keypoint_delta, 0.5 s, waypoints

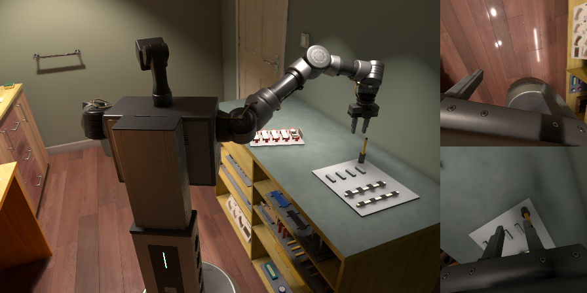R 585 633 1178, -1 100 0, 100 1 2, 36. L -461 915 1472, 0 100 0, 99 0 -11, 110. Camera 1650, -2 51 86, 100 4 0

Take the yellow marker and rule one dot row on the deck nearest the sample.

R534506481502500500502499499 L500500500
